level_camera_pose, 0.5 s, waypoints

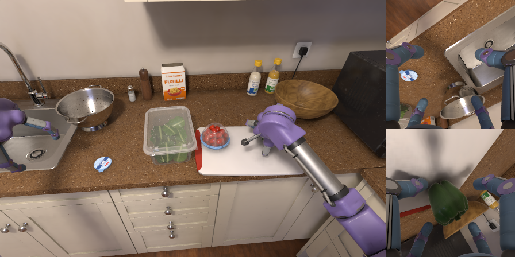R 315 547 629, 30 68 67, 29 -73 62, 122, tips 0 -71 179, 71 0 179, 0 71 179, -71 0 179. L -525 446 456, -11 93 34, -95 0 -32, 145, tips 0 75 179, 80 1 179, 0 -90 179, -80 0 179. Camera 625, 0 65 76, 100 0 0
R579637407530568567529427562122t500500500i500500500m500500500r500500500 L369611364489593534405500468145t500500500i500500500m500500500r500500500

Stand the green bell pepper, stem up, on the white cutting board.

R579635407530568567529427562128t500493500m500498500 L369611364489594534405500468145
